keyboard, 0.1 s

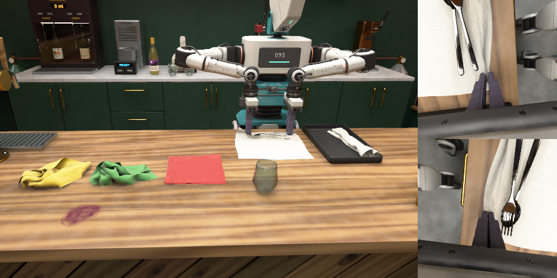R 183 530 1292, 0 100 0, 5 0 -100, 2. L 368 530 1287, 0 100 0, -4 0 100, 7. Base. Camera 1463, 0 40 91, 100 -1 0

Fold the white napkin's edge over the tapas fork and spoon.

R> x2 L> f1 s1 x1
